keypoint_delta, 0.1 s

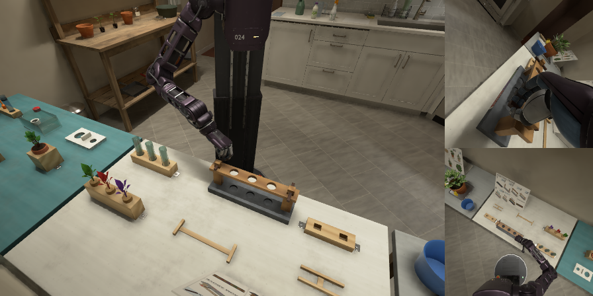R 1 594 631, 0 99 -11, 90 -5 -44, 7, tips 12 30 103, 20 49 105, 6 49 104, -9 36 47, -18 35 43. Base. Camera 724, 0 66 75, 100 0 0

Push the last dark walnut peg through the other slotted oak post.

R497500496507500496495501502t500506498i499497499m500497499r500500500l500500500 B500500500
